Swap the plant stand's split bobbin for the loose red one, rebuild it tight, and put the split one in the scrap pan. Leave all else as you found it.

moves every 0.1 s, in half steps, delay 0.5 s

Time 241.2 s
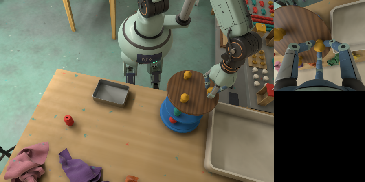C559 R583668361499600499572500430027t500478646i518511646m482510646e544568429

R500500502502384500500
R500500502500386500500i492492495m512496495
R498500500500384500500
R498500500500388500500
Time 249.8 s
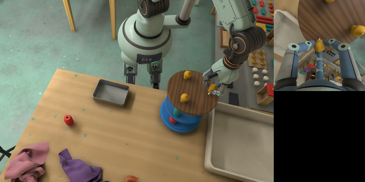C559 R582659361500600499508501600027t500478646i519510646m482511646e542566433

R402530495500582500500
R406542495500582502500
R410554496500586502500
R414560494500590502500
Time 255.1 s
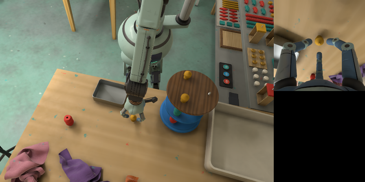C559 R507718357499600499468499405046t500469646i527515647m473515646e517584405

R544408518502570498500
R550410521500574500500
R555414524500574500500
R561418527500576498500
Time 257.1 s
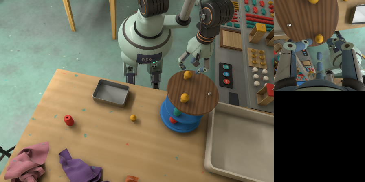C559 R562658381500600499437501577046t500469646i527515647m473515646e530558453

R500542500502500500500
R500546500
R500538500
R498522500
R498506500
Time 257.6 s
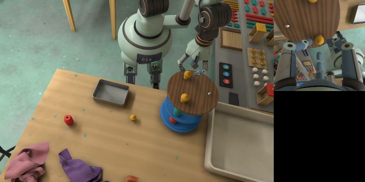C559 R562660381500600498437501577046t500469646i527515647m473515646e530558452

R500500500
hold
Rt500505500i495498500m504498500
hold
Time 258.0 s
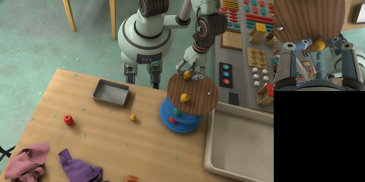C559 R562669381500600500437500577046t500469646i527515647m473515646e532559447

Rt500505500i495497500
Rt500505500i495497500m504498500
Rt500505500i496497500
Rt500505500i495497500m503498500
Rt500499500i499499500m504498500
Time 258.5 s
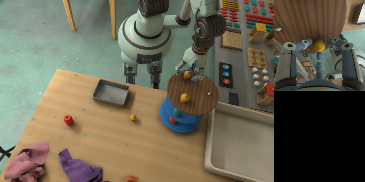C559 R562669381500600499437500577042t500471646i525514647m475515646e532559448

Rt500499500
Ri500500499m504498500
Rt500505498i493496497m504498498
Rt500512496i485491493m511493494
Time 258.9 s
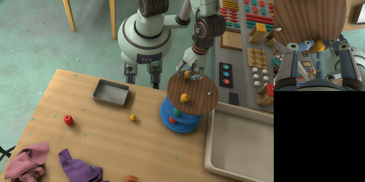C559 R562669381500600499437500577031t500477647i520512647m479512646e532559448

Rt500517493i478487488m519489489
Rt500512495i483490492m514492493
R500502498i484490492
R500504498
R500504498500492498500t500512495i483489491m515492492
R500502498500482498500t500514494i481488490m517490491
R500502498500480500500t500515493i479487488m519489489
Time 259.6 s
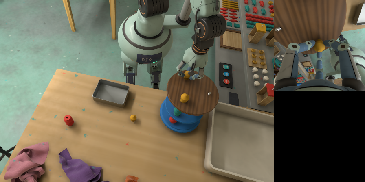C559 R562669381500600499437500577026t500479646i518511646m482510646e532559448

R502504498500480500500t500516492i479485487m521490488
R502502498500482500500m522491488
R502502500500484500500i481484488m522492489
R502502500500488500500
R502502500500490500500t500515493i482482488m523494489
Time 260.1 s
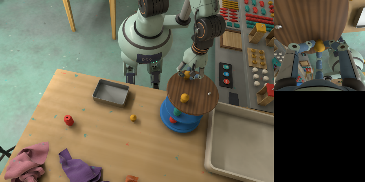C559 R562669381500600499429501571026t500479646i516512646m481509646e532559447

R502502500500488500500
R502502500500488500500
R502502500500490500500i483481488m524496489
R502502500500490500500
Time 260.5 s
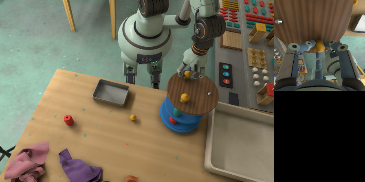C559 R562669381500600499422500563026t500480646i515513646m480508646e532559447

R500502500500486500500i483480487m525497488
R500502500500484500500
R500502500500484500500t499515493i484478487m526498488
R500502498500482500500
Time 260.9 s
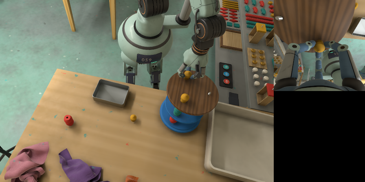C559 R562669381500600499418500557026t500480646i515514646m480508646e532559447

R500502498500480500500
R500502498500480500500
Rt499516493i485477487
R502502498500494500500
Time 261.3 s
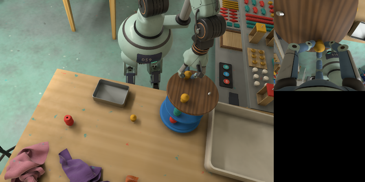C559 R562670381500600499413500549025t500479646i515514646m482510645e532559447

hold
Rt499516493i486476487
hold
R500502498500496500500
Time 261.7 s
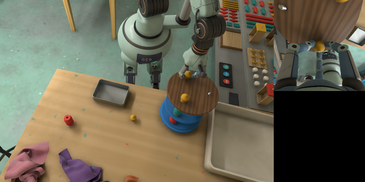C559 R562670381500600499408500539025t500479646i515514646m482510645e532559447

R500502498500494500500t499516493i486475487m523495489
R502502498500492500500
R502502498500490500500
R502502498500488498500
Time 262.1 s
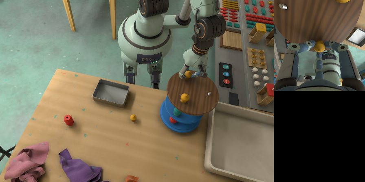C559 R562670381500600499408500538025t500479646i515514646m482510645e532559447

R502502498500484498500t499516493i486475487m523496489
R502502498500482500500t499516492
R502502498500482500500t499516492
R503502496500488500500t499516492i485476486
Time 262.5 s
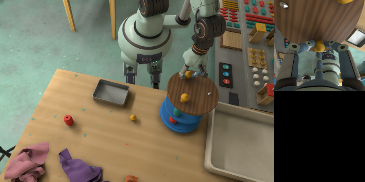C559 R562670381500600499406500534025t500479646i516513646m482510645e532559447

Rt499516493m520493490
Rt499517493i481479486m517492491
Rt499517492i479482486
R500502498t499516492i477486486m512487492
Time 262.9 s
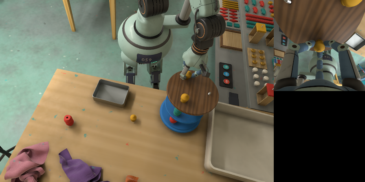C559 R562669381500600499403500523025t500479646i518511646m484512645e532559447

Rt499515493i477490488m510486493
R500498498t499514494i478492489m508485494
R502496498500492500500t499513494i479493490m507485494
R502496498500454500500t499513494i480494490m507485494
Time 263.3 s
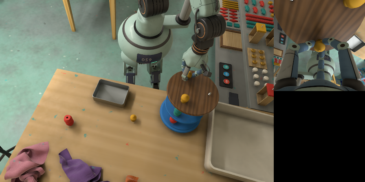C559 R562670381500600499402500521026t500479646i522504646m489516644e532559447

R502496498500412500500i480494491
R502496498500392500500t499512495i482493492m509487494
R502496500500390498500t499512495i484492492
R502496502500388498500t499512495
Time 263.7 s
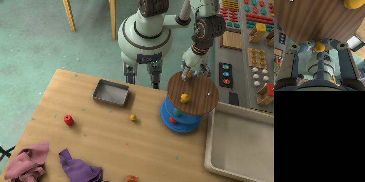C559 R562669381500600500402500518026t500479646i521505646m487515645e532559447

R500496502498386498500
R500496502498388500500t499512495i485493492
R500498502500388500500
R500498502500388500500
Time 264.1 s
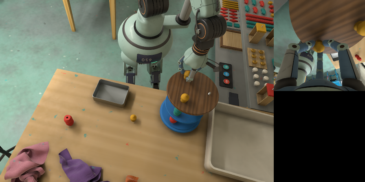C559 R562669380500600500415500448026t500478646i517508646m482512646e532559447

R498496502500388500500i486494493m511488494
R498496500500388500500
R498498500500386500500
R498498500500390500500t499513494i487494493m513489493
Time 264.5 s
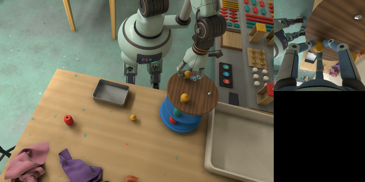C559 R562669381500600499483499401026t500478647i517508646m481512646e532559447

R498498498500390500500
R498498498500388500500
R498498498500386500500
R500498498500390500500t499513494i488495494m512489494
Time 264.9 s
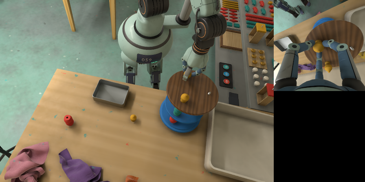C559 R562669381500600499563499423026t500478647i516509646m481511646e532559448

R500498498500388500500
R500500498500390500500
R502500498500388500500
R502500498500388500500t499513494m514489492
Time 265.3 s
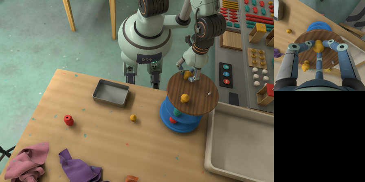C559 R562669381500600499600500496026t500478647i516509646m481511646e532559448

R502500498500396500500
R504500499498434500500t499513494i489496494m513489493
R504500499498478500500t499513494i488496495m512489494
hold
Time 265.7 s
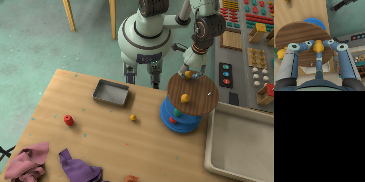C559 R561669381500600500570500572026t500478647i516509646m480510646e532559448

R503500496500500500500
hold
hold
R504500499500504500500t499510496i491497496m509491495
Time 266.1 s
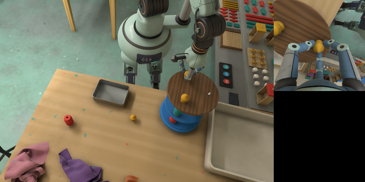C559 R562669381500600499527501596026t500478646i517509646m481511646e532559448

R504498501500506500500t500503499i497499499m503497499
R504498501498510500500t500499500i501501500m499500500
R504498501498518500500t500497500i502501500m497501500
R504498499500548500500t500495500i502501499m496502500
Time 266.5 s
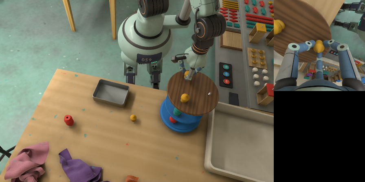C559 R562669381500600500526500597026t500478646i517510646m481511646e532559448

R502500498500578500500i501501499
R500502500500598500500
R500500500500608500500
R500500500500608500500
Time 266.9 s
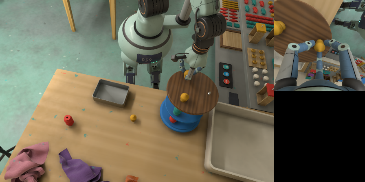C559 R562669381500600499533501594031t500477646i520512647m480512646e532559448

R500500500500610500500
R500500500502612500500
R500500500502610500500i502501500
R500500500500612500500t500499500
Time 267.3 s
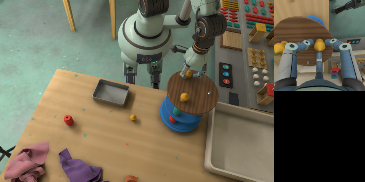C559 R562669381500600499586500551037t500473646i522513646m476514647e532559448

R500500500500612500500i502501500
R500500500500610500500
R500500500500610500500
R500500500500612500500
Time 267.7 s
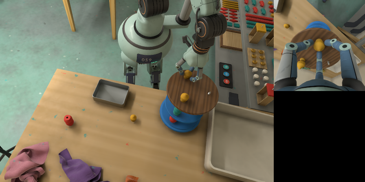C559 R562669381500600500596500471037t500473646i522513646m476514647e532559448

R500500500500610500500
R500500500500612500500
R500500500500612500500
R500500500500612500500
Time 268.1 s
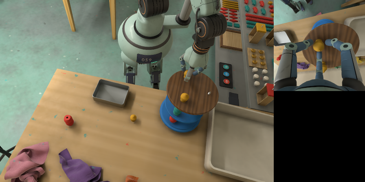C559 R562669381500600499542499409039t500472646i524514646m476514647e532559448

R500500500500610500500
R500500500500612500500
R500500500500610500500
R500500500500612500500
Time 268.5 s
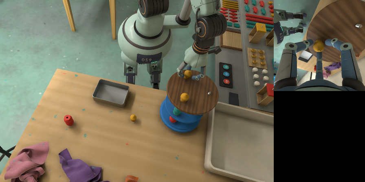C559 R562669381500600499460499408039t500472646i524514646m476514647e532559448

R500500500500612500500
R500500500500612500500
R500500500500602500500
R500500500500566500500
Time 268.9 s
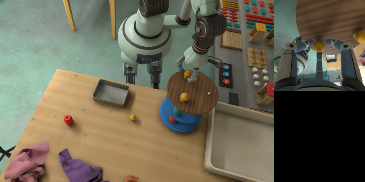C559 R562669381500600499405500468039t500472646i524514646m476514647e532559448

hold
hold
hold
R498500502500500500500t500504500i496498500m504498500
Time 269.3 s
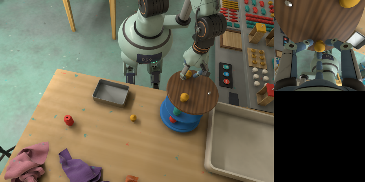C559 R562669381500600499412501548039t500472646i524514646m476514647e532559448

R497502504
Rt500504500m504498500
Rt500504500i496498500m504498500
Rt500501500i498499500m502499500
Rt500504498i495497497m506497497
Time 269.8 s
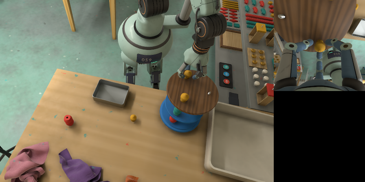C559 R562669381500600499417501556039t500472646i524514646m476514647e532559448

Rt500507497i491494495m510494495
R500500500500492500500i490494495m510494495
R500498500500452500500
R500498500500410500500
R500498500500392500500
R500498500500384500500
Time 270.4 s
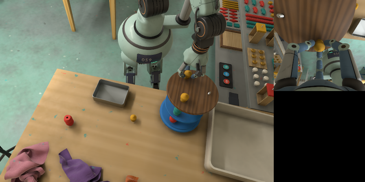C559 R562669382500600499417501556028t500478646i519511646m481511646e532559448

R500498500500386500500
R500498500500384500500
R500498500500386500500
R500498500500384500500
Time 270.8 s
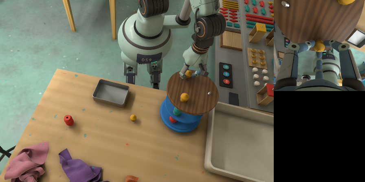C559 R562669382500600499401500513027t500478646i518511646m481510646e532559448

R500498502500386500500
R500498502500384500500
R500498500500386500500
R500498500500386498500i492493496m510496495
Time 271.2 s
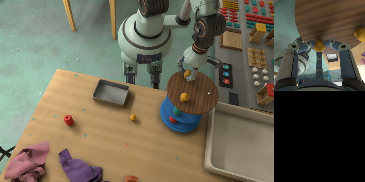C559 R562669381500600499426500433027t500478646i518511646m481510646e532559448

R500498502500386500500
R500498502500386500500
R500498502500384500500
R500498500500386500500
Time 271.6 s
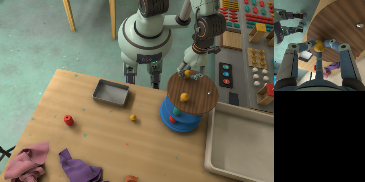C559 R562669381500600499503499400027t500478646i518511646m481510646e532559448

R500498502500384500500
R500498502500386500500
R500498500500386500500
R500498500500386500500
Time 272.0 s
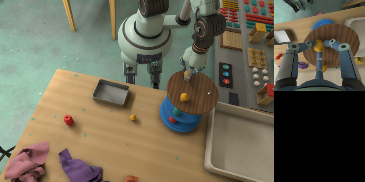C559 R562669381500600499578499437027t500478646i519511646m482511646e532559448

R500498502500384500500
R500498502500384500500
R500498500500386500500
R500498500500394498500
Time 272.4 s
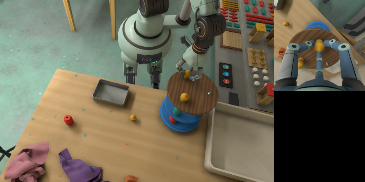C559 R562669381500600499600500509027t500478646i519511646m482511646e532559448

R498498500500434498500
hold
hold
hold
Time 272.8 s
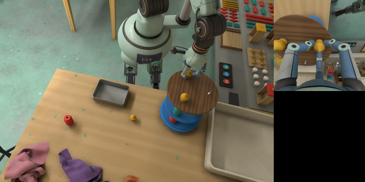C559 R562669382500600500549500587027t500478646i519511646m482510646e532559448

R500498500500500500500
Rt500505498i494495497m507497497
R500498500500502500500t500502499i498498499m502499499
R500498500500504500500t500499500i501501500m499501500
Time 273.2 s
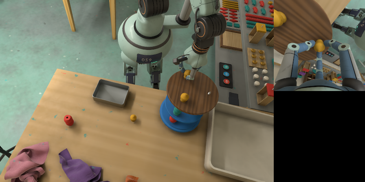C559 R562669382500600500511500599027t500478646i519511646m482511646e532559448

R500498500500508500500t500497500i503502500m497502500
R500500500500518500500t500497500
R500500500500548500500i502501500m498501500
R500500500500580500500t500498500i502501500m498501500
R500500500500600500500t500498500m498501500
R500500502500610500500i502501501m498501501
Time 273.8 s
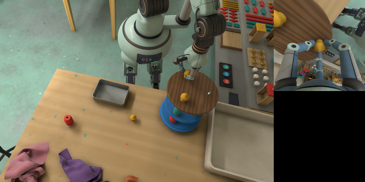C559 R562669382500600500513500599030t500477646i520512646m480512646e532559448

R500500502500612500500
R500500500502616500500
R500500500502614500500
R500500498500612500500t500499501
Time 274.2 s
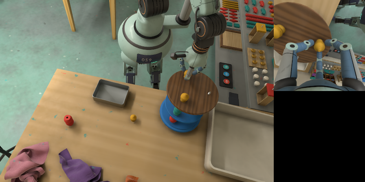C559 R562668381501600499555500584036t500474646i522513646m478513646e532559448

R500500500500614500500
R500500500500614500500
R500500500500614500500
R500500500502614500500
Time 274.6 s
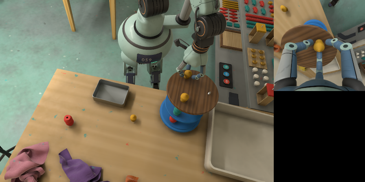C559 R562668382501600499597500524039t500473646i524514647m476514647e532559449

R500500500502614500500
R500500500500614500500
R500500500500614500500
R500500500500612500500
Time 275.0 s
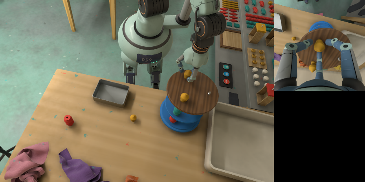C559 R562668382500600499575499433040t500472647i524514647m476514647e531559449

R500500500500612500500
R500500500500616500500
R500500500500614500500
R500500500500612500500
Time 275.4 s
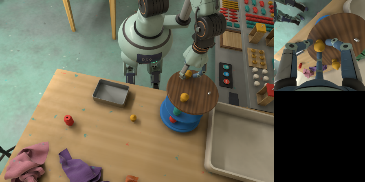C559 R562669382500600499497499400040t500472647i524514647m476514647e532559448

R500500500500614500500
R500500500500616500500
R500500500500614500500
R500500500502606500500
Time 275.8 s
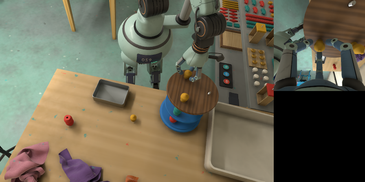C559 R562669382501600499422500437040t500472647i524514647m476514647e532559448

R500500500502568500500
R500500500500522500500
hold
hold
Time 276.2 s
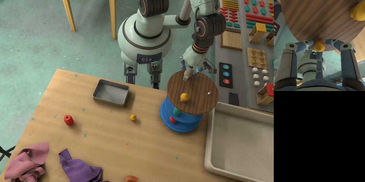C559 R562669382501600499402501517040t500472647i524514647m476514647e531559449

Rt500506500i495497500m505497500
hold
Rt500506500i495497500m505497500
Rt500503499i497498499m503498499
